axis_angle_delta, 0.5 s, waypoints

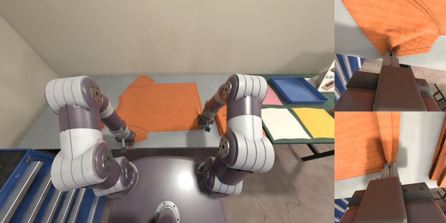R 378 -238 815, 0 0 -100, 2 -100 0, 6. L 266 234 815, 1 0 -100, 2 -100 0, 4. Base. Head 0 54. Camera 13 0 1505, 58 0 -81, 0 -100 0

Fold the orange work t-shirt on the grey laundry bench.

right position: 0.4 0.0 0.8; rotation: 0.49 0.86 -0.15 0.2; gripper: 0.1
left position: 1.0 0.0 2.0; rotation: -0.04 -0.98 -0.17 0.4; gripper: 0.0
